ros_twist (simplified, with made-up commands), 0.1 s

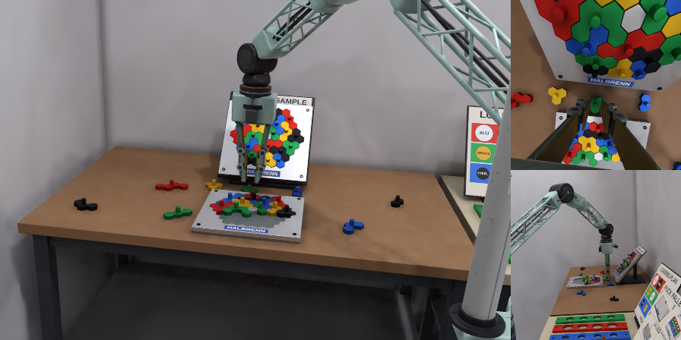R 673 670 60, 0 0 -100, -3 -100 0, 26. Base. Camera -824 518 609, 94 9 -34, 11 -99 5

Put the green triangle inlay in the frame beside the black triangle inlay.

twist: {linear: {x: 0.000, y: 0.006, z: -0.049}, angular: {x: 0.00, y: 0.00, z: 0.00}}
gripper: {position: 0.026}
cmd_vel: {linear: {x: 0.000, y: 0.000}, angular: {z: 0.00}}
